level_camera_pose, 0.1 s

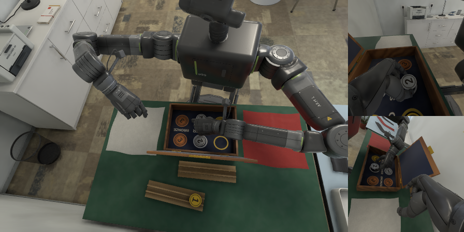R -207 583 315, 0 100 0, 80 0 -60, 39, tips 15 9 124, 15 84 125, 6 44 74, -10 40 66, -21 39 60. L 40 785 357, -3 82 57, 100 0 6, 28, tips 14 -16 124, 15 -74 126, 6 -45 63, -10 -43 55, -22 -42 51. Base. Camera 835, -10 89 43, 99 11 0
R448646329500600500580500440039t500500500i500500500m500500500r500500500l500500500 L510696339497582557600500506028t500500500i500500500m500500500r500500500l500500500 B500500500

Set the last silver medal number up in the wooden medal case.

Rl501500499 L510697339497582557600500506013t501482497i502518496m500500501r500501500
